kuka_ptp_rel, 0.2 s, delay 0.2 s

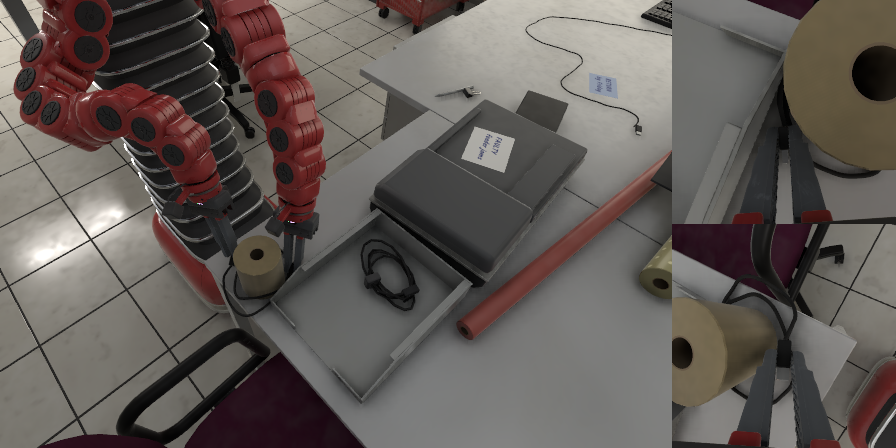R joints -5 1 29 33 48 -32 -72, 528 -192 52, 39 -7 -92, -88 -34 -35, 14. L joints -59 29 25 -9 25 -14 109, 627 -114 22, 16 -28 -95, -89 -46 -2, 9. Torso joints 705. Camera 981 -352 730, -42 43 -80, 69 72 2

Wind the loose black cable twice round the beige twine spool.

R: PTP_REL {A1 3.38, A2 1.22, A3 -0.64, A4 -2.16, A5 4.31, A6 0.55, A7 -16.35}
R: GRIP(0.1)
L: GRIP(0.0)
